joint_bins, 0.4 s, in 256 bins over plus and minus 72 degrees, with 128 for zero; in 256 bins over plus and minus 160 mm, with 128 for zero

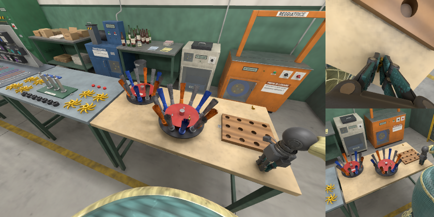R joints 130 76 36 131 87 73 43, 518 -388 19, 0 0 -100, 13 -99 0, 12. Torso joints 622. Base. Camera 131 23 628, 72 21 -67, 28 -96 0

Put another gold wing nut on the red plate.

138 129 132 129 138 138 123 0 128 128 128 128
